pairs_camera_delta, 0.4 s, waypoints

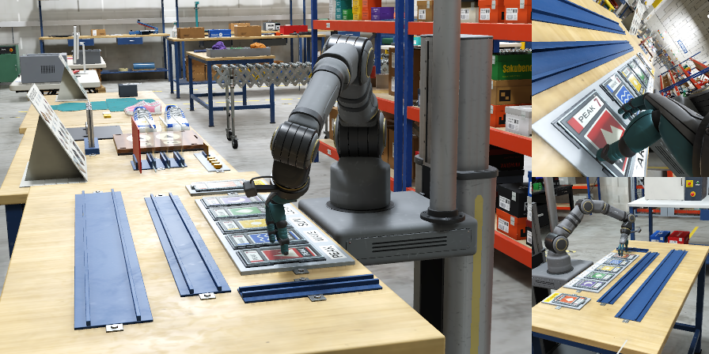R 24 113 1408, 7 97 21, -22 -19 96, 65, tips 14 1 105, 18 79 106, 4 78 106. Base. Camera 423, -2 -98 -20

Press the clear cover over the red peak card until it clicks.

position x=-1 y=-66 z=-13 rotation rx=+0.4 ry=-0.5 rz=-0.1 grip=+15 thumb thumb_x=+0 thumb_y=-11 thumb_z=-2 index index_x=+0 index_y=+11 index_z=-2 middle middle_x=+0 middle_y=+11 middle_z=-1 | base forward=+0 left=+0 turn_left=+0.0
